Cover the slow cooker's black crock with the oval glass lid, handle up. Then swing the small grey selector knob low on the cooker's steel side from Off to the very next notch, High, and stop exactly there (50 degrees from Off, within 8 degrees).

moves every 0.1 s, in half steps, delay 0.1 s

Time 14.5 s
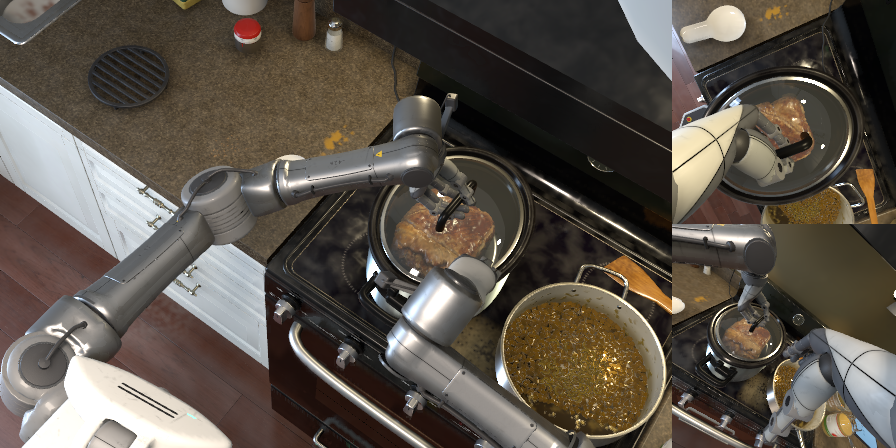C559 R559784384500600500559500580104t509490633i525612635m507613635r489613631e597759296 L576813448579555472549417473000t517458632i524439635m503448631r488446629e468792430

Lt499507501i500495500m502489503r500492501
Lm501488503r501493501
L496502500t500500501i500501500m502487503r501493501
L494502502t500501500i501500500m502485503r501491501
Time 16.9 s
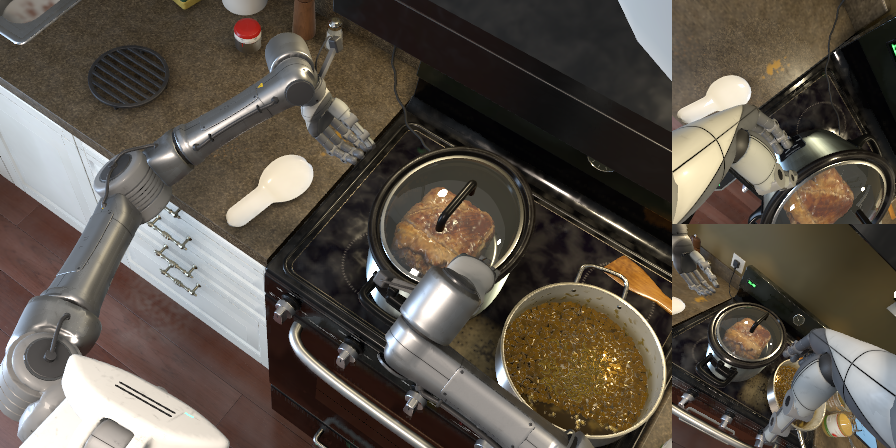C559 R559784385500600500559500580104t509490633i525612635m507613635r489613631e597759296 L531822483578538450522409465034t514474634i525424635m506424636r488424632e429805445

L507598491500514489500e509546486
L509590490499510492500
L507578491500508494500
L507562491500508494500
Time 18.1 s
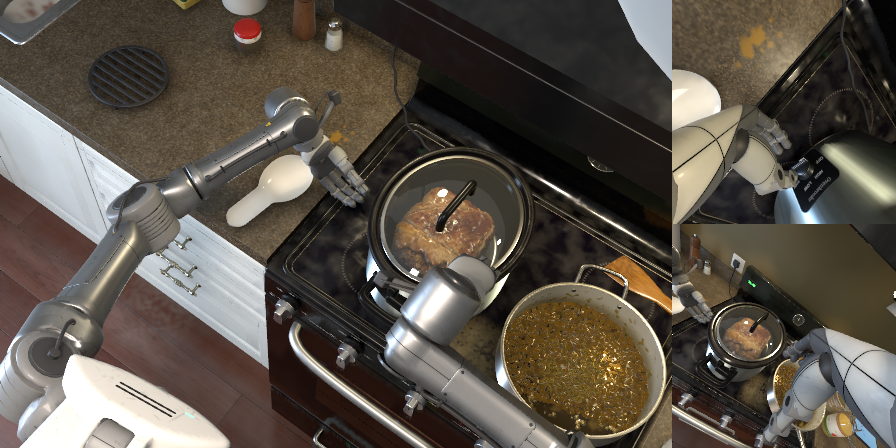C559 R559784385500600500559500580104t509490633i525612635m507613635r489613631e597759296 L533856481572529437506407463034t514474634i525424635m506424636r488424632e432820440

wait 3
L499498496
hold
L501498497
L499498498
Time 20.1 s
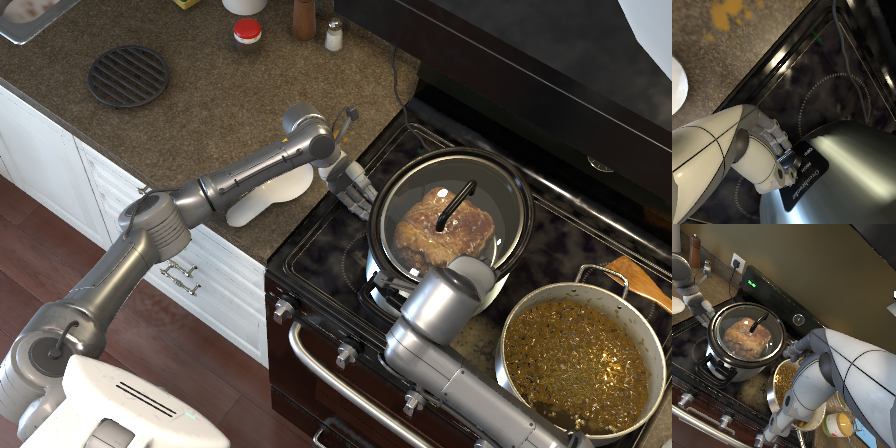C559 R559784385500600500559500580104t509490633i525612635m507613635r489613631e597759296 L542859474572529437505407463027t515470633i525427635m506426635r488429632e437823437

L498498494503500497500t501492500i500509500m500499499r500506500
L498496494506500493500i500506500m500502499r500502500
L500498494510500492500t500495498i499503498m500504499
L500498494518500485500t501493498i499506498m500507500r500500499
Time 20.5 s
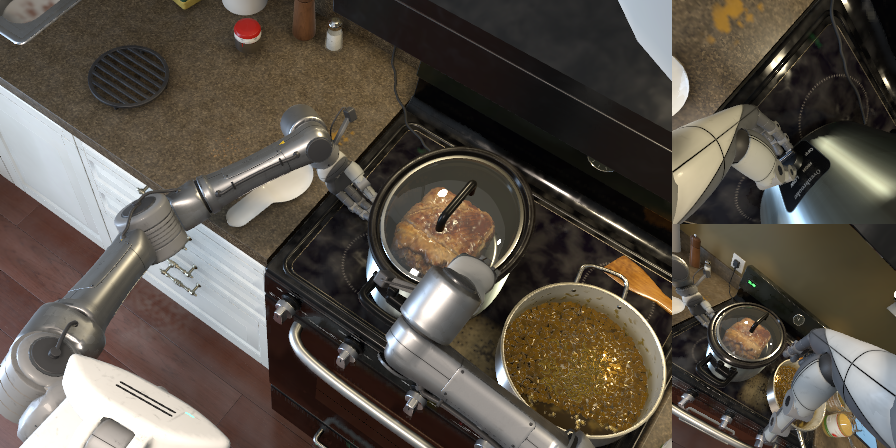C559 R559784385500600500559500580104t509490633i525612635m507613635r489613631e597759296 L542859474573529438503408460023t516467635i525430637m506427635r489434632e435825437

L498498494524500478500t500493498i499507498r500503500
L497498493525500477500t500493498r500503500
L499498492527500476500t501491498
L499498492528502474500t501490498i499507498m500503499
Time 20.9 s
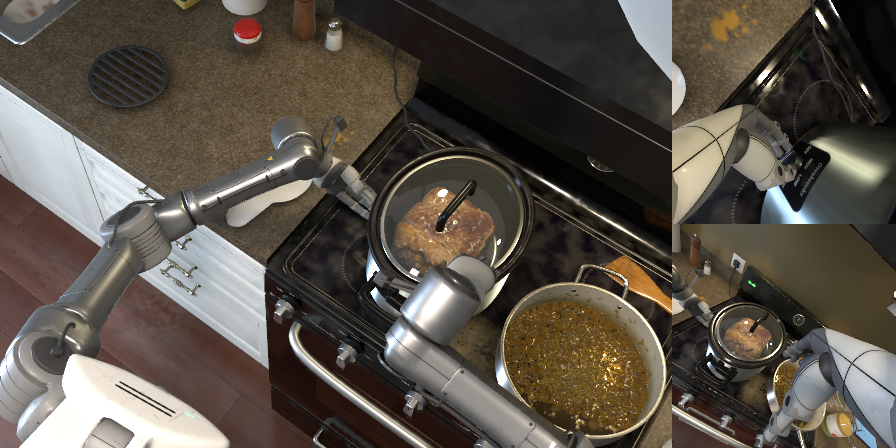C559 R559784385500600500559500580104t509490633i525612635m507613635r489613631e597759296 L541859474577529443492416446020t516467634i525431636m506431635r489436632e427832435

L499498492527502475500t501489497e470534484
L499500492527500475500t501488497i499508498m500504499e471534481
L499500492527500475500t501487496i499509497m500505499
L500500494527500475500t501486496i499510497
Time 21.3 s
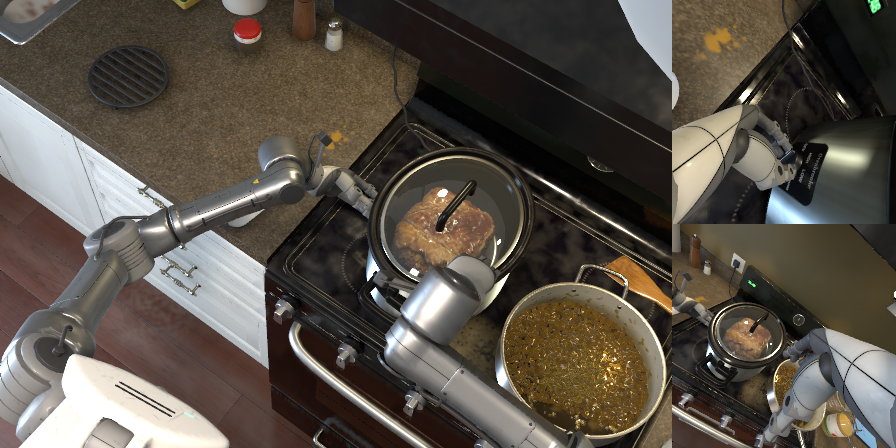C559 R559784385500600500559500580104t509490633i525612635m507613635r489613631e597759296 L541859473581527448478432430019t516466634i524431636m507431635r489437631e419840432

L500500494527500475500t501486496i499511497
L499500492527500475500t501484495
L500500494527500476500t501483494i499512496m500506498r500501500
L502498493521500481500t501482494
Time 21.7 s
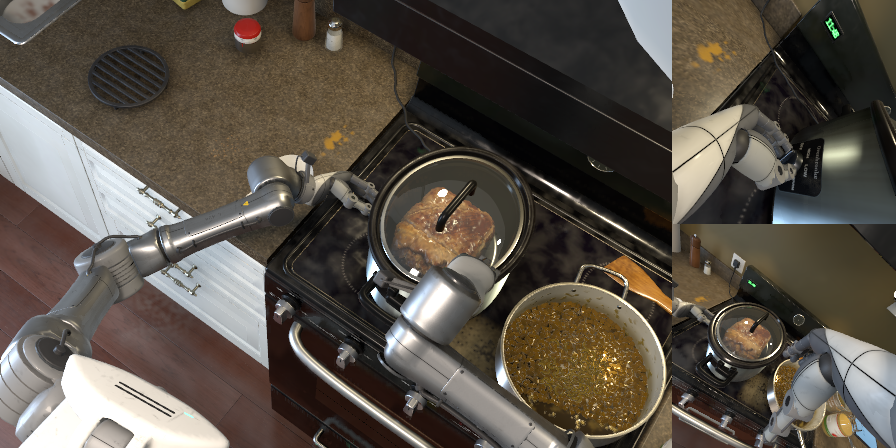C559 R559784385500600500559500580104t509490633i525612635m507613635r489613631e597759296 L541859473586522453467453418019t516466634i525431636m507431635r489437631e414848426

L502498493512500487500t501486496i499509497m500505499
L502496495506500493500t500495499i500503499m500502500
Lt500501500i500499500m500499500r500499500
Lr500498500
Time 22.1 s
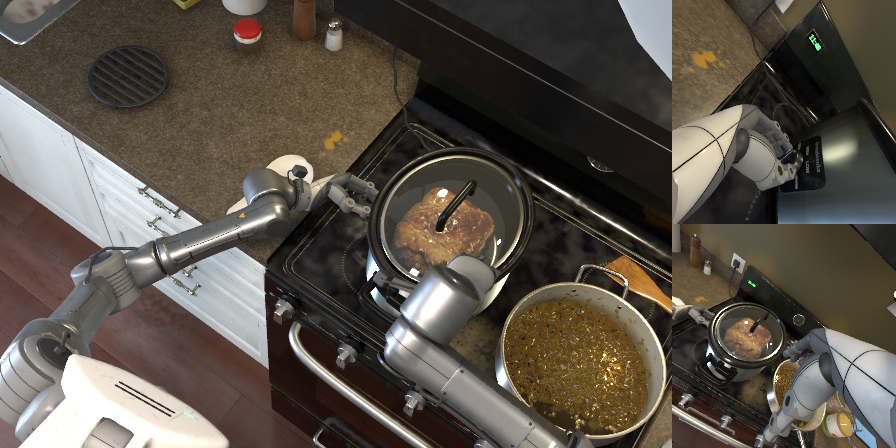C559 R559784385500600500559500580104t509490633i525612635m507613635r489613631e597759296 L540860473588519455464465414019t516466634i525431636m507431635r489438631e413851423

Lt500501500i500499500m500498500r500498500
Li500499500r500498500
Lt500503500i500497500m500496501r500496500
Lt499507500i499493500m500492501r500491500
L501498497t498510500i500490500m500487501r500490500
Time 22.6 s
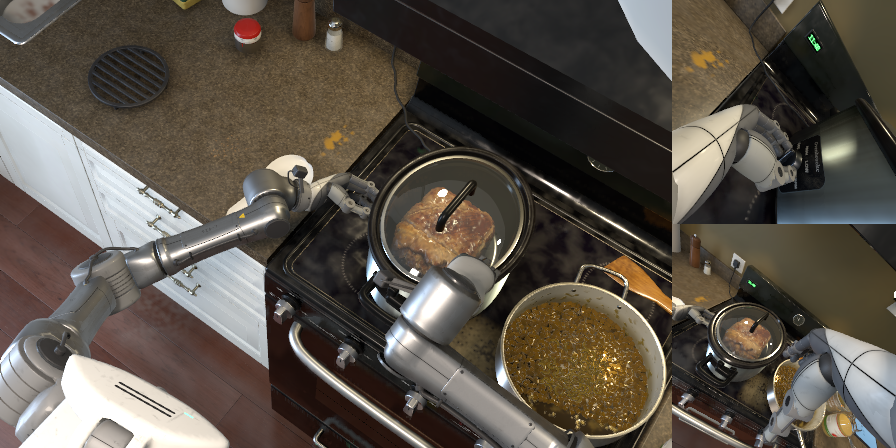C559 R559784385500600500559500580104t509490633i525612635m507613635r489613631e597759296 L541860473588518455463465414025t515470634i525427636m507429635r488433631e413851423

Lt499508500m499487500r500489500
Li500497500m500496500r500491500
Lm500502500
hold
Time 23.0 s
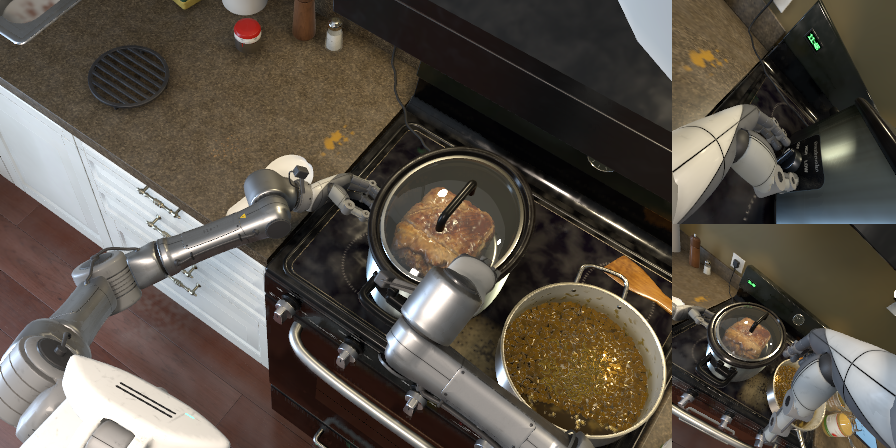C559 R559784385500600500559500580104t509490633i525612635m507613635r489613631e597759296 L541860473588518455463465414045t514478634i525419636m507417635r488420632e413851423

hold
hold
L496496500
L493496503
L486498508
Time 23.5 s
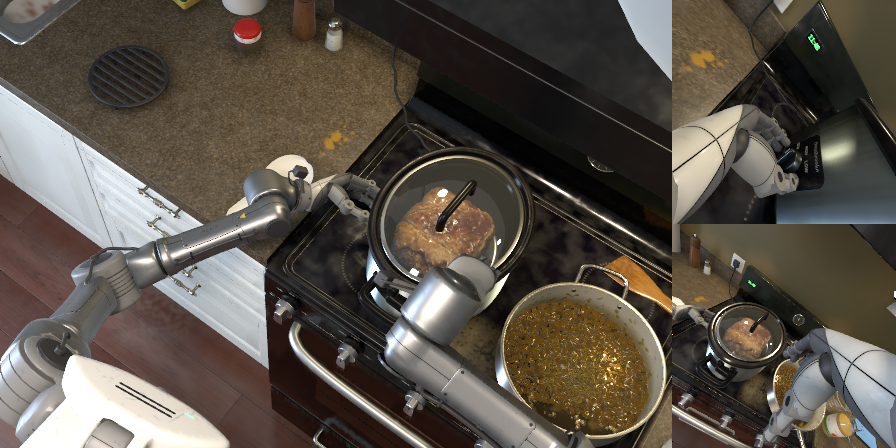C559 R559784385500600500559500580104t509490633i525612635m507613635r489613631e597759296 L541859473588518455463465414044t514479634i524419636m507419635r488418632e413851423

L480498514
L469492521
L460484524498500501500
L454472524491500505500
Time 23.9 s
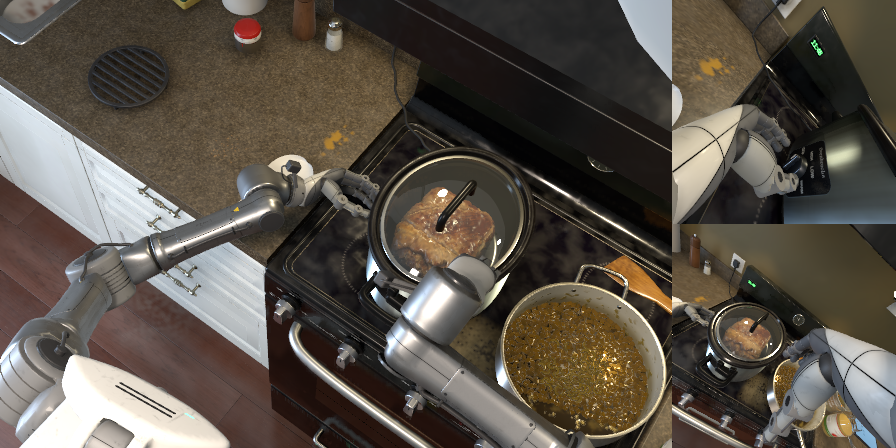C559 R559784385500600500559500580104t509490633i525612635m507613635r489613631e597759296 L536859476588518456463465414044t514479634i524419636m507419635r488418632e410849425

L449456524485500512500
L450446521481500518500e470444539
L456442515478502519500t500501500i500499500m500499500r500499500
L461446511479502519500t499505500i500496500m500496500r500496500
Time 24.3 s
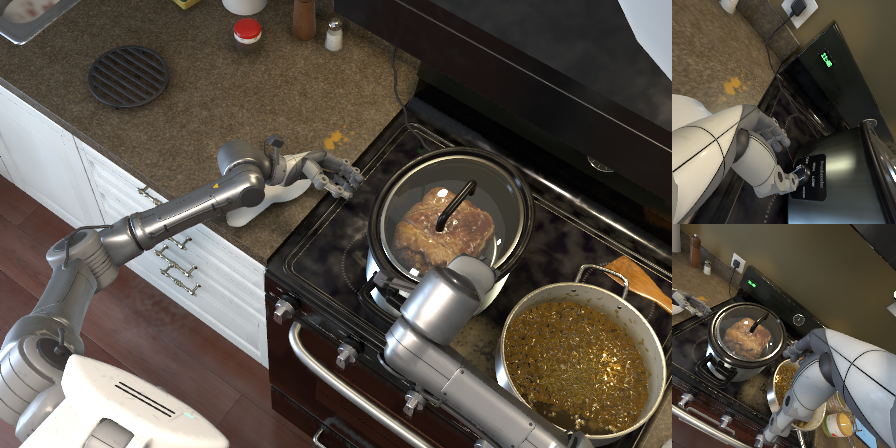C559 R559784385500600500559500580104t509490633i525612635m507613635r489613631e597759296 L526851482586521454467454418044t514479634i524419636m507419635r488418631e402842431

L469452508481502518500t499508500i500492500m500492500r500492500
L475460508484502515500t498509500i500491500m500491500r500491500
L479468506489500511500
L486478503492500507500m500497500
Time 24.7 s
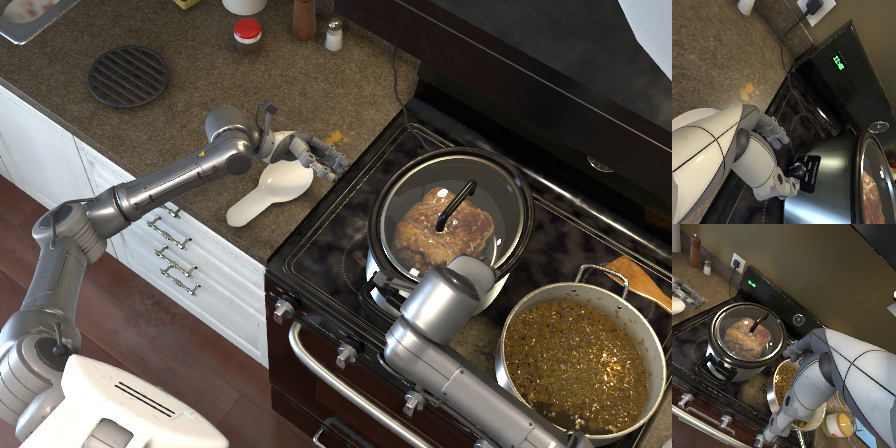C559 R559784385500600500559500580104t509490633i525612635m507613635r489613631e597759296 L519841484583524450473438426059t513486634i524412636m507411635r488411632e398831437

L492486501495502504500
L496492500
L499496498500500500500
hold
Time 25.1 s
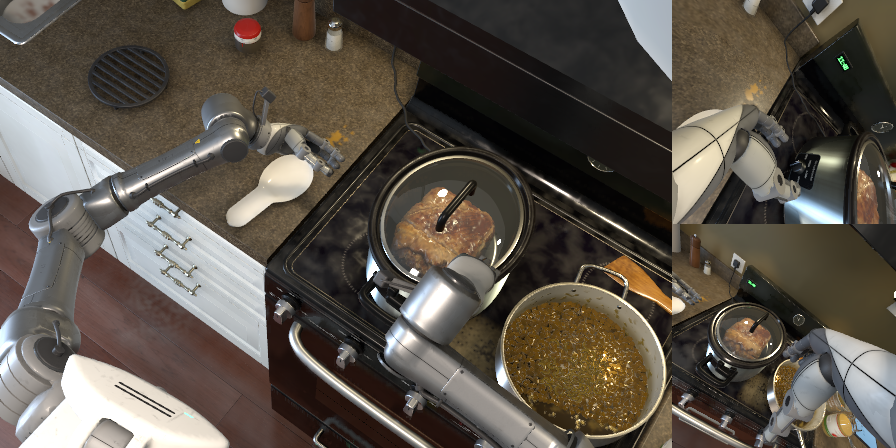C559 R559784385500600500559500580104t509490633i525612635m507613635r489613631e597759296 L517838485582525449475435428064t512489634i525409636m507409635r488408631e398828438

hold
hold
hold
hold
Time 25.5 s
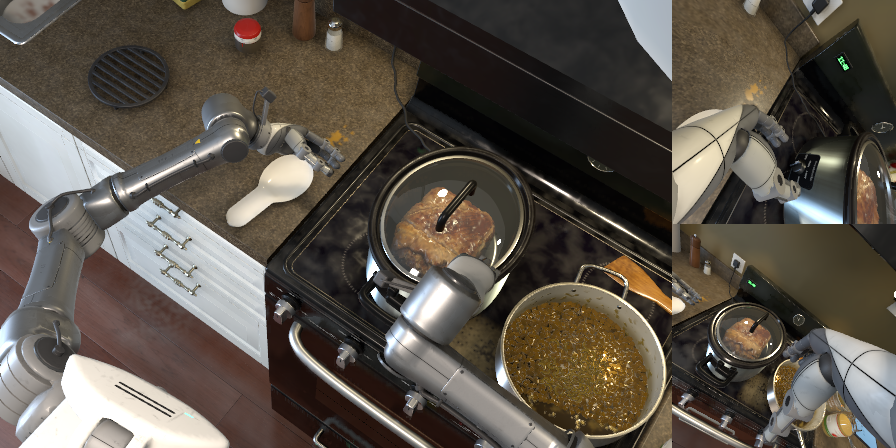C559 R559784385500600500559500580104t509490633i525612635m507613635r489613631e597759296 L517838485582525449476435428064t512489634i525409636m507409635r488408631e398828438

hold
hold
hold
hold
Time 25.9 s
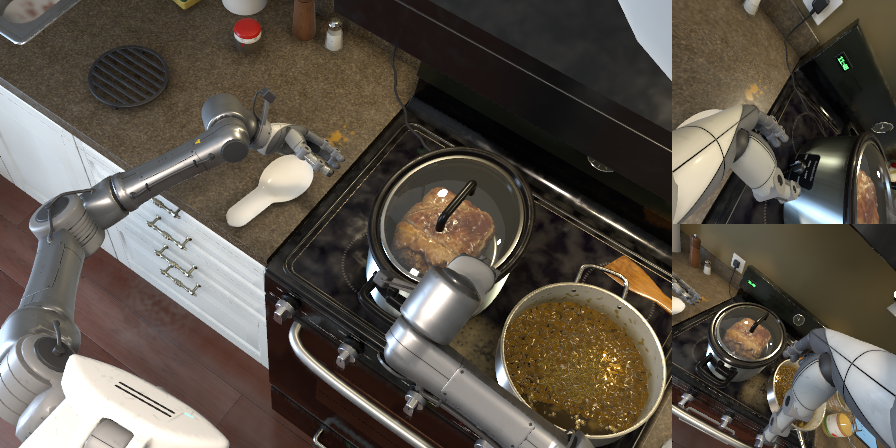C559 R559784385500600500559500580104t509490633i525612635m507613635r489613631e597759296 L517838485582525449476435428064t512489634i525409636m507409635r488408631e398828438

done
